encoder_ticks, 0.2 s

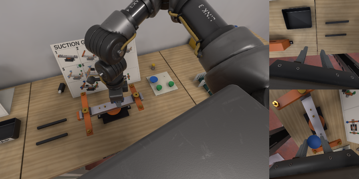R joints 104 14 -111 128 -69 0 133, 389 -115 1026, 1 -1 -100, 93 -37 1, 42. L joints 117 51 -128 116 -69 8 -58, 460 381 1057, 0 0 -100, -47 -88 0, 43. Torso joints 836. Base. Head -30 56. Camera 112 -35 1520, 48 -28 -83, -50 -86 0
3226,2210,784,3502,1268,2045,3556,42,3384,2632,591,3365,1268,2141,1393,43,836,0,0,2048,1705,2685

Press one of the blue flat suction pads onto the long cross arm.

3227,2101,814,3460,1271,2070,3614,40,3385,2632,591,3365,1267,2141,1393,43,836,0,0,2048,1706,2684
